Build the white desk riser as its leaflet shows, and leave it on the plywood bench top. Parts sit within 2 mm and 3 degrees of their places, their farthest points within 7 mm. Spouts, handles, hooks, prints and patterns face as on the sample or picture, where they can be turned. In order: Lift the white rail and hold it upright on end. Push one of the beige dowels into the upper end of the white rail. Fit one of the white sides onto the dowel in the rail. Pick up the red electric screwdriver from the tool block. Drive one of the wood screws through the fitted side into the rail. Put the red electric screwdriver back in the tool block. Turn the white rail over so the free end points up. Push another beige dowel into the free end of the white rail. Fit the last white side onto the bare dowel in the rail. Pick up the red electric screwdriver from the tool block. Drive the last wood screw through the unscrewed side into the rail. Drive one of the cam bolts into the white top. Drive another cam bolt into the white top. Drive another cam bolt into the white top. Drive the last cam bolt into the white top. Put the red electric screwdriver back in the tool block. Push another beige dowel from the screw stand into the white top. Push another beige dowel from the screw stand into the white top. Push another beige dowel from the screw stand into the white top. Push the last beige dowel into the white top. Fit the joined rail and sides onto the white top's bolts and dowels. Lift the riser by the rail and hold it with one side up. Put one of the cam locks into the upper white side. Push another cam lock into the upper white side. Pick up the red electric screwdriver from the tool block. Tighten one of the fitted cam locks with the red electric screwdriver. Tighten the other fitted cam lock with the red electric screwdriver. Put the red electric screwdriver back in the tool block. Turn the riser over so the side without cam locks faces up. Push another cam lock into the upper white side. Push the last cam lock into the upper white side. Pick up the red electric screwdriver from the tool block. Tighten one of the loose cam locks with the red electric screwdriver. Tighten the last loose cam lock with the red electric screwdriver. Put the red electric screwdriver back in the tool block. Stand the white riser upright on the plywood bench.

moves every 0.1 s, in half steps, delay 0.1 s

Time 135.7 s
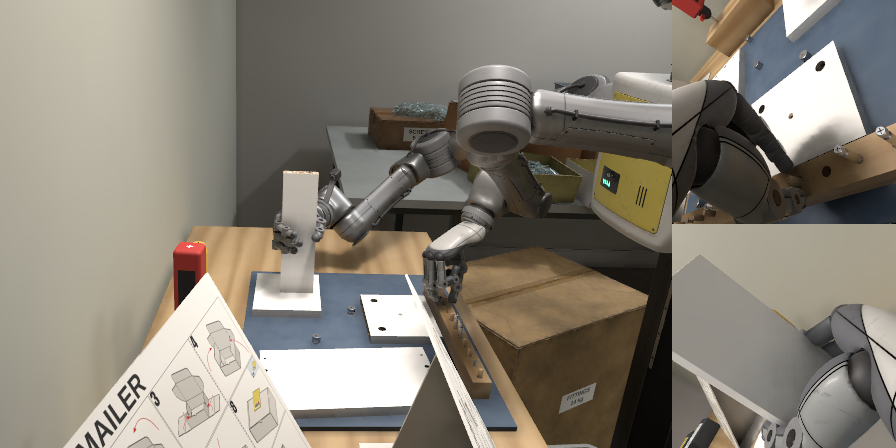C520 R493610525527504404404501473022t515528631i525571632m507560633r490569629e571591632 L562634519509597477592500538005t516464635i517433635m506452580r489456571e561536469

Rt493539485 Lt501495500i500505500
Rt493539485 Lt501495500i501507500
Rt493539485 Lt501496500i501506500
Rt493539485 Lt500498499i500503499
Rt493539485 Lt501494498i501506497m500500498r500500498
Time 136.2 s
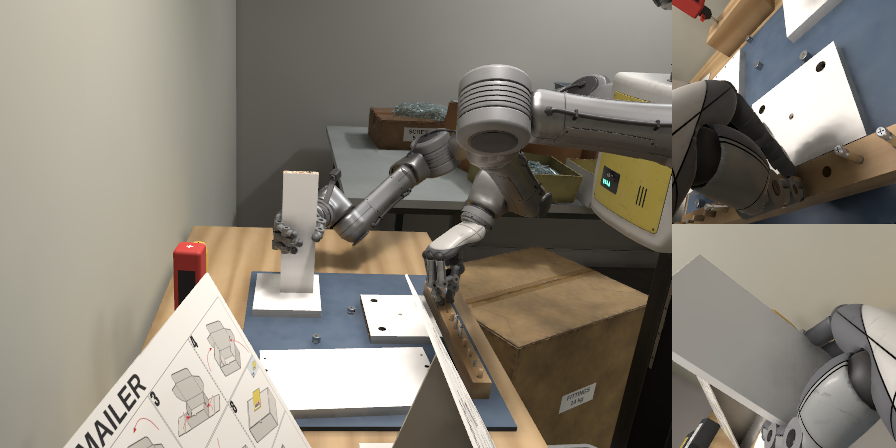C520 R493610525527504404404501473022t515528631i525571632m507560633r490569629e571591632 L562634519509597477592500538000t517460635i517439637m506453580r489456571e562536469

Rt493539485r499495498 Lt501492497i501507497m500500496r500500497
Rt493539485 Lt501491497i501508497r500500497
Rt493539485 Lt501492498m500500497r500500497
Rt493539485 Lm500500497r500500497
Rt493539485 Lt501492498m500500497r500500497
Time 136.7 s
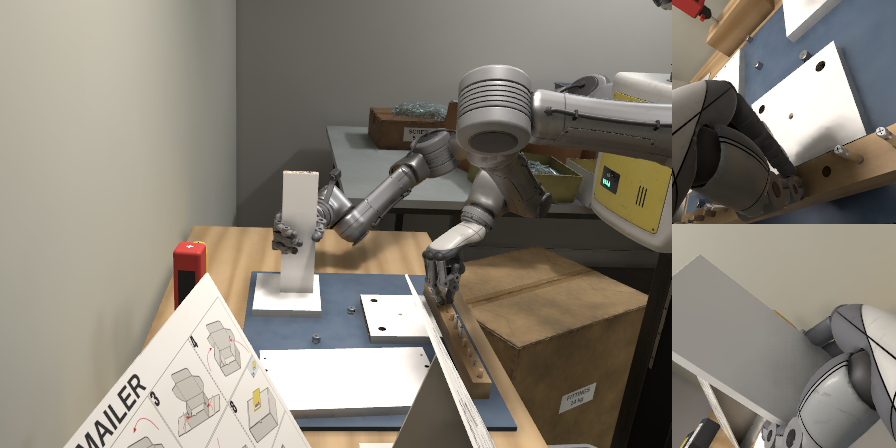C520 R493610525527504404404501473022t515528631i525571632m507560633r489568628e571591632 L562634519509597477592500538000t517459635i517439636m506452575r489456567e562536469

Rt493539485 L501498499t501492498m500500497r500500497
Rt493539485 L501494499m500500497r500499497
Rt493539485 L501490499
Rt493539485r500497500 L501484499t501492497m500500497e501484499
Rt493539485 L501478499t501492497r500499499e503478500
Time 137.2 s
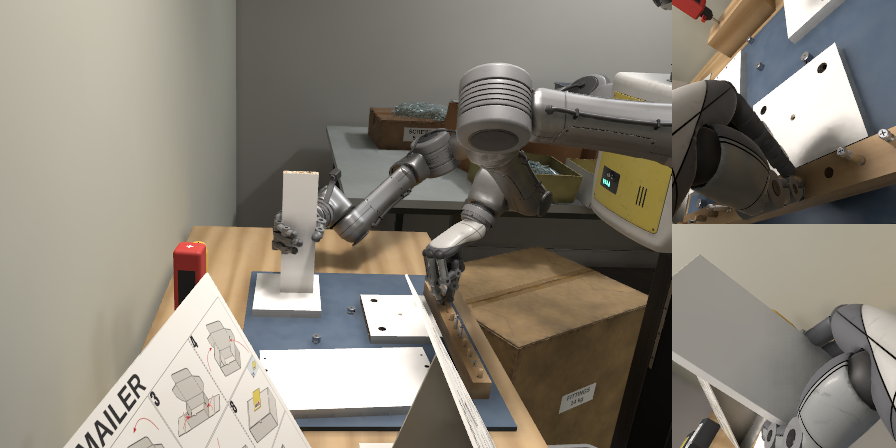C520 R493610525527504404404501473022t515528631i525571632m507560633r489568628e571591632 L562633519509597477592500538000t517459635i517439636m506452571r489455563e562535469

Rt493539485 L501468499
Rt493539485r500495499 L501458499
Rt493539485 L500442503
Rt493539485 L497428508500502500500
Rt493539485 L491416514500506500500
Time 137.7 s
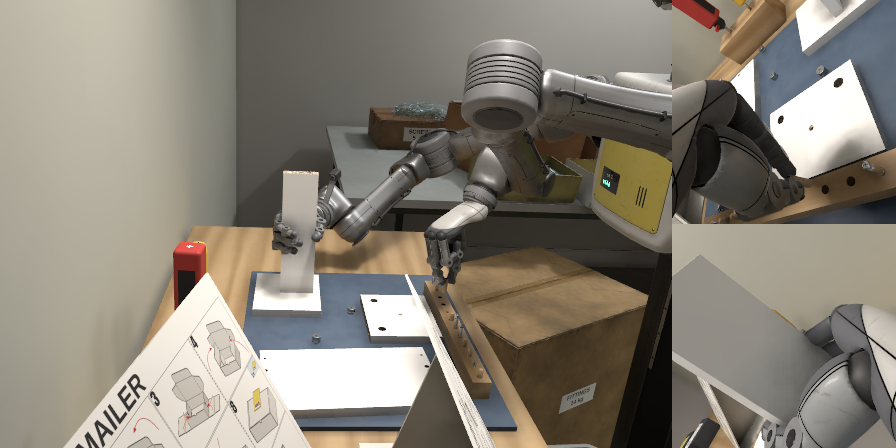C520 R493610525527504404404501473022t515528631i525571632m507560633r489568628e571591633 L562620520509597477593500538000t517459634i517439636m507452570r489455562e563525468

Rt493539485 L483410519500508500500
Rt493539485 L464414518500508500500
Rt493539485 L446424516500508500500e517448486
Rt493539485 L428436511500508500500
Rt493539485 L416442511500508500500
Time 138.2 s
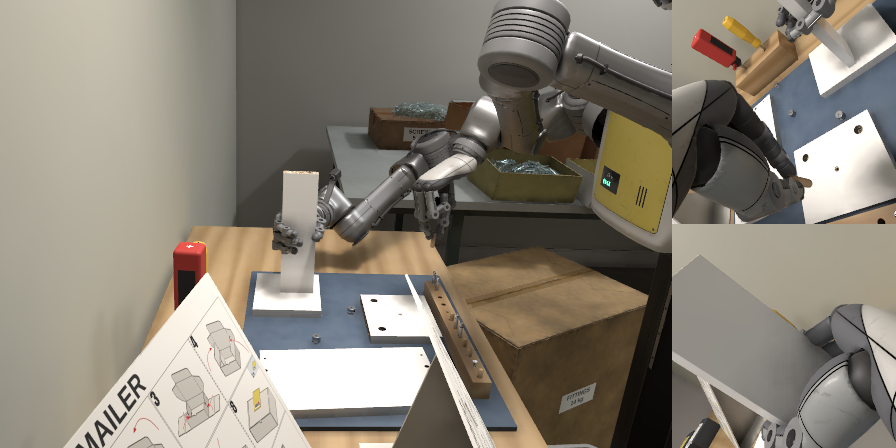C520 R493610525527504404404501473022t515528631i525571632m507560633r489568628e571591632 L553601524508597477595500531000t517459634i517439636m507452570r489455562e567512465

Rt493539485 L412444510500508500500
Rt493539485 L414442511501508501500
Rt493539485 L414444511501508501500
Rt493539485 L412444510500510503500e504490504
Rt493539485 L412444510500510503500e503490511
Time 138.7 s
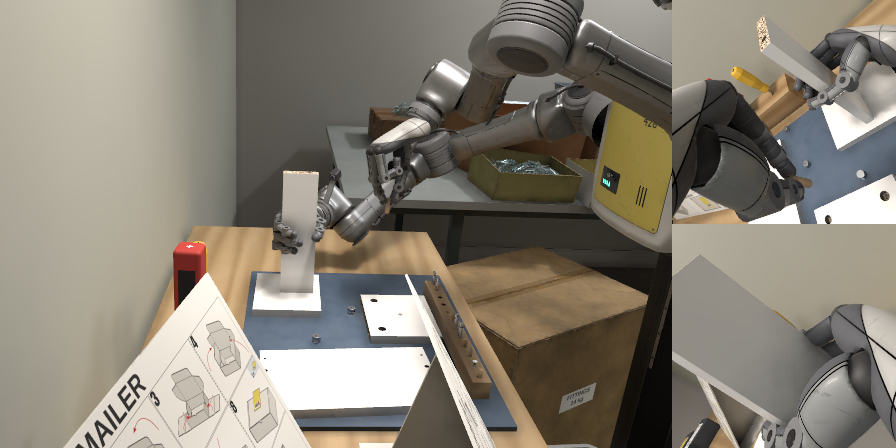C520 R493610525527504404404501473022t515528631i525571632m507560633r489568628e571591632 L527585528507597476597499524000t517459634i517439636m507452570r489455562e569506463

Rt493539485 L414444511500508503500e500498514
Rt493539485 L414444511501508501500e498502518
Rt493539485 L412446510501510501500e498504524
Rt493539485 L415448510501510501500e495506530
Rt493539485 L421454510501508504500e494512534
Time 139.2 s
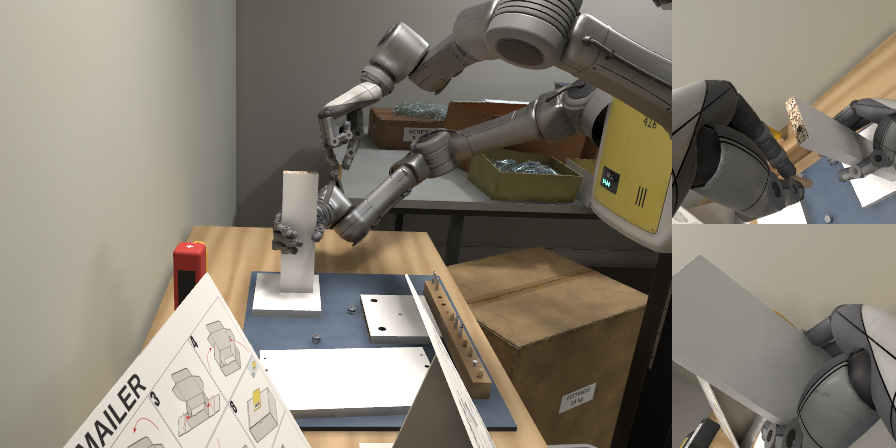C520 R493610525527504404404501473022t515527631i525571632m507560633r489568628e571591633 L504571531505597476599498516000t517459634i517439636m507452570r489455562e569505468

Rt493539485 L438472507501506504500
Rt493539485 L460494505
Rt493539485 L482508501
Rt493539485 L496512499
Rt493539485 L501508499
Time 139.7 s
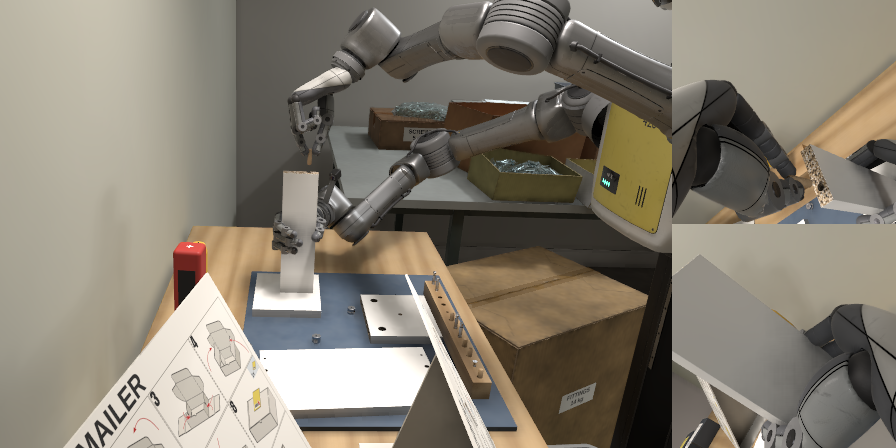C520 R493610525527504404404501473022t515528631i525571632m507560633r489568628e571591633 L494569533504597476599500513000t517459634i517439636m507452570r489455562e568508473

Rt493539485
Rt493539485
Rt493539485
Rt493539485 L503500497
Rt493539485 L503502497500502497500
Rt493539485 L501506499499502496500
Rt493539485 L503510500499500493500
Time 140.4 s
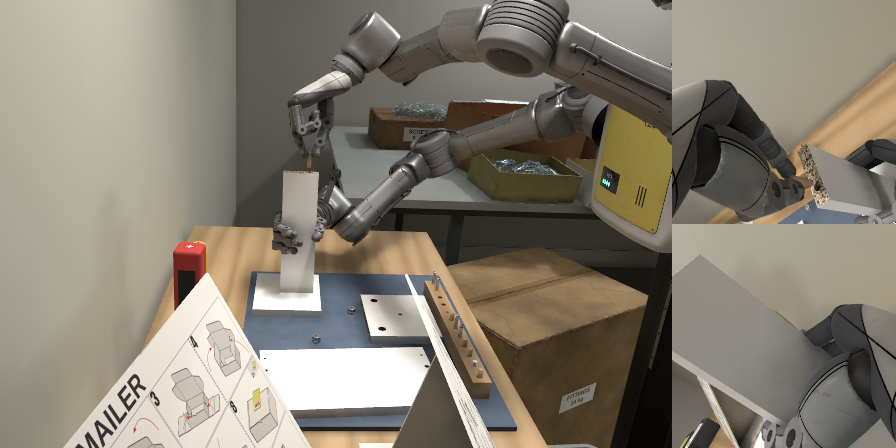C520 R493610525527504404404501473022t515528631i525571632m507560633r489568628e571591633 L494570533504597476599499512000t517459634i517439636m507452570r489455562e568509473

Rt493539485 L503510500
Rt493539485 L501508499500500497500
Rt493539485 L503506497
Rt493539485 L503504497
Rt493539485 L503502497
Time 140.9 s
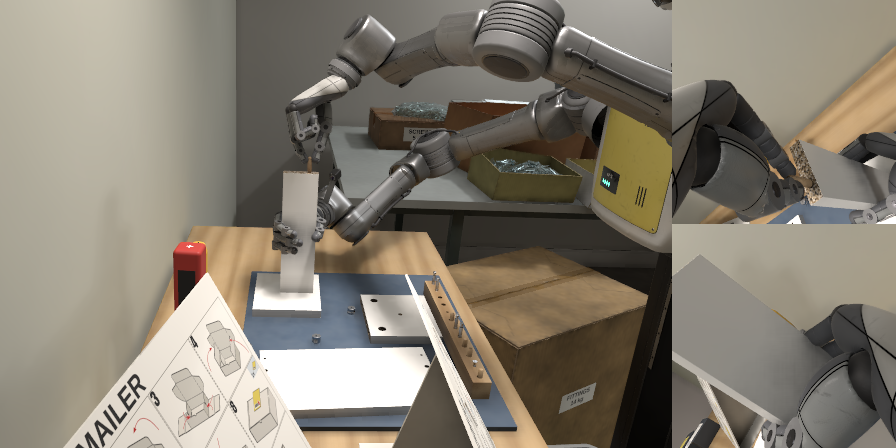C520 R493610525527504404404501473022t515528631i525571632m507560633r489568628e571591633 L494572533507597475599496513000t517459634i517439636m507452570r489455562e567511474

Rt493539485
Rt493539485
Rt493539485
Rt493539485
Rt493539485 Lt501494498i501505498
Rt493539485 Lt500498500i500502500
Rt493539485 Lt500501500i500499500
Rt493539485
Rt493539485 Lt500501500i500499500
Rt493539485 Li500499500
Rt493539485 Lt499503500i499497500
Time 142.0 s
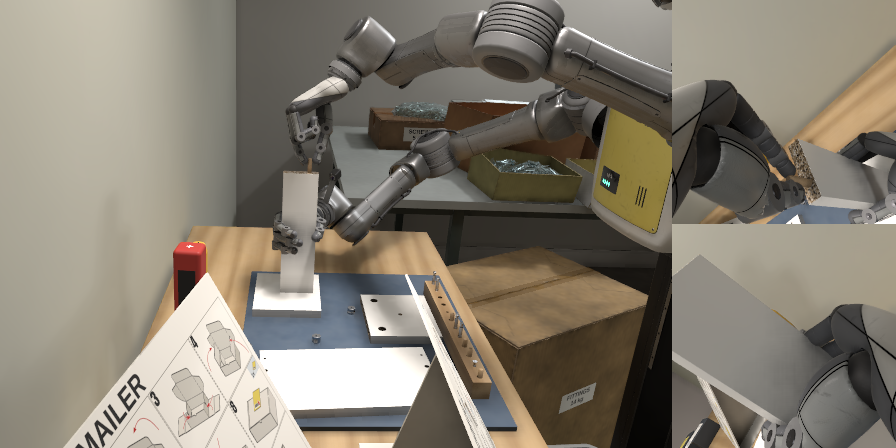C520 R493610525527504404404501473022t515528631i525571632m507560633r489568628e571591633 L494573533507597475599496513000t517461635i517438636m507452570r489455562e567511474

Rt493539485 Lt499504500i499496500
Rt493539485 Lm500500502r500501501
Rt493539485 Lr500501505
Rt493539485 Lm500503505r500501506
Rt493539485 Lm500502505r500501506
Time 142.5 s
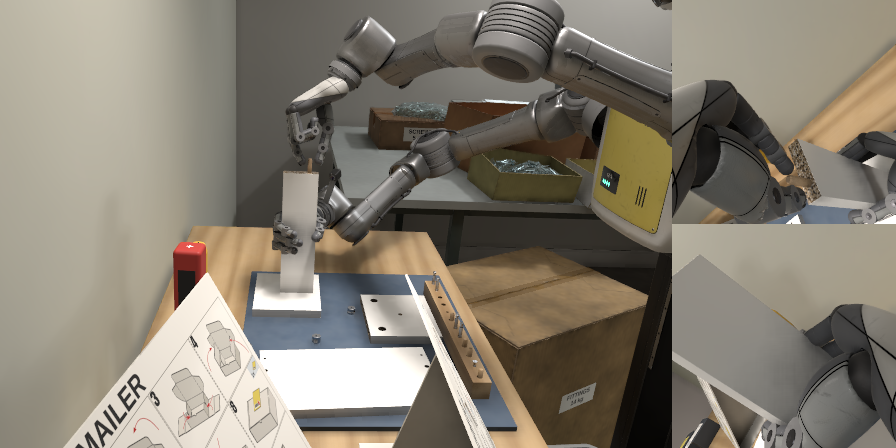C520 R493610525527504404404501473022t515528631i525571632m507560633r489568628e571591633 L494573533507597475599496513005t516465635i517434636m507453572r489456566e567511474

Rt493539485 Lm500501505r500501504
Rt493539485 Lr500500503
Rt493539485 Lm500500503r500500502
Rt493539485 Lm500500502
Rt493539485 Lm500499502
Rt493539485
Rt493539485 Lm500499501
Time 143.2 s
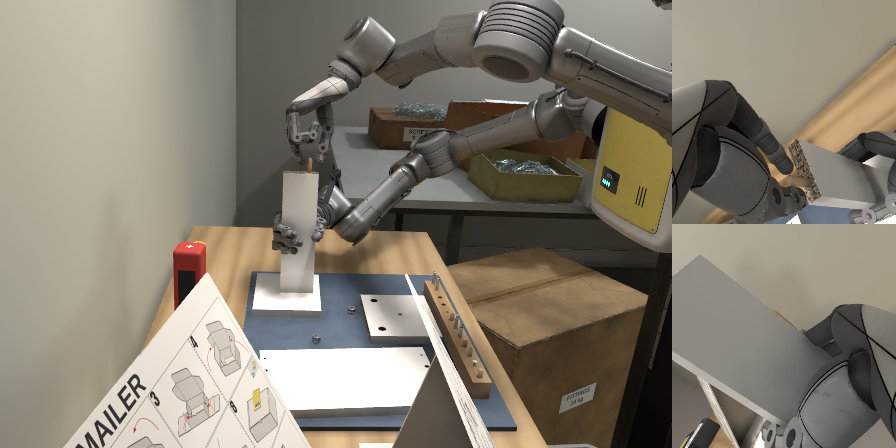C520 R493610525527504404404501473022t515528631i525571632m507560633r489568628e571591633 L494573533507597475599496513005t516465635i517433636m507453580r489457571e567511474

Rt493539485
Rt493539485
Rt493539485 L501496499
Rt493539485 L501490499
Rt493539485 L504482499501500501500
Rt493539485 L510478496510500504500
Rt493539485 L516478493520502506500
Rt493539485 L520486492527502508500e504494441
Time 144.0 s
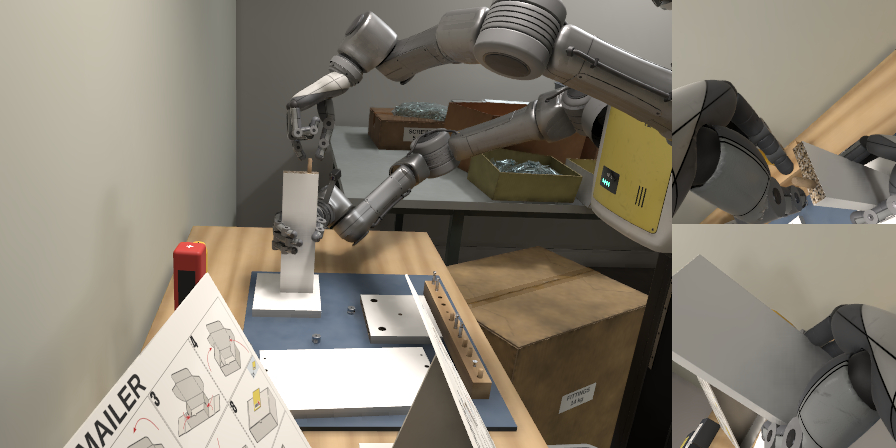C520 R493610525527503404404501473022t515528631i525571632m507560633r489568628e571591633 L495570533506597477599497512005t516465635i517433636m507453580r489457571e568509472

Rt493539485 L521496493528500509500e504500441
Rt493539485 L516506496520500506500
Rt493539485 L509510497511500503500
Rt493539485 L504512499
Rt493539485 L504516499
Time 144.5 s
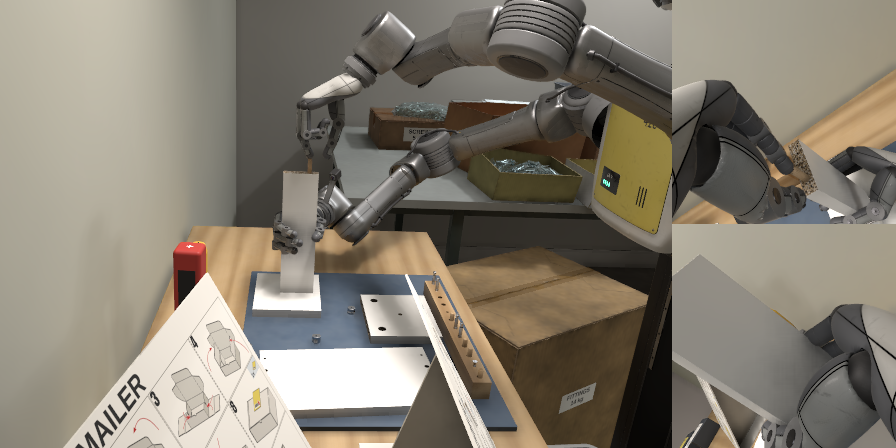C520 R493610525527504404404501473022t515527631i525571632m507560633r489568628e571591633 L498570533500600496599501511005t516465635i516433636m507453580r489457571e569509459

Rt493539485 L501520499501500499500
Rt493539485 L501524499
Rt493539485 L503528497
Rt493539485 L504530499
Rt493539485 L504534499
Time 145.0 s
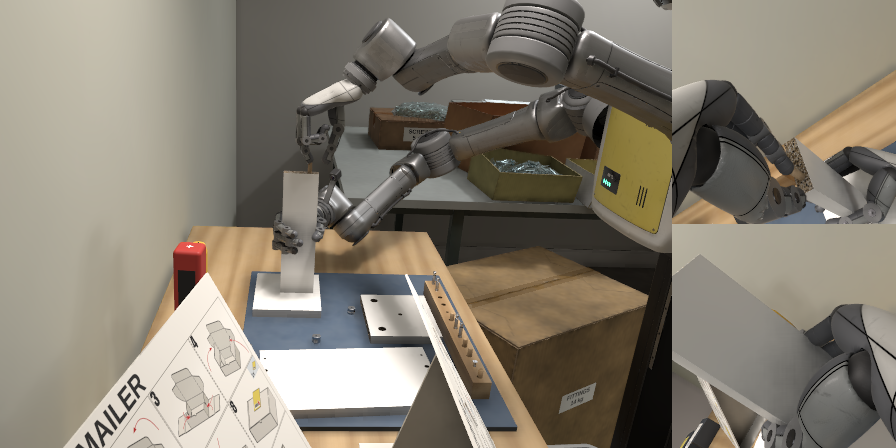C520 R493610525527504404404501473022t515528631i525571632m507560633r489568628e571591632 L498573533499600497599502511005t516465635i517434635m507453580r489457571e568511459

Rt493539485 L504538499
Rt493539485 L503538497i500499500
Rt493539485 L504538499
Rt493539485
Rt493539485 Li499497502
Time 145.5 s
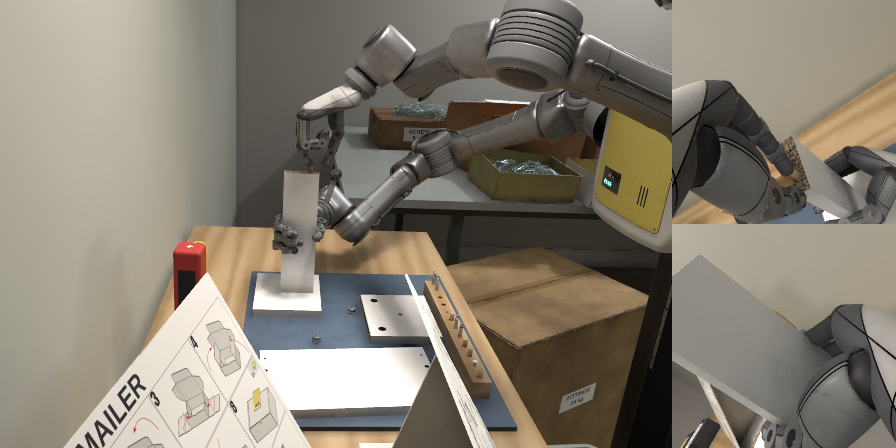C520 R493610525527504404404500473022t515528631i525571632m507560633r489568628e571591632 L498574533497600497599503512004t516465635i517436634m507453580r489457571e567512458

Rt493539485i499488498
Rt493539485 Li499497502
Rt493539485 Li499496502
Rt493539485i499487497r500496499 L506536497
Rt493539485 L506538497
Rt493539485 L506540497499500493500i499495502
Rt493539485 L504540499
Rt493539485
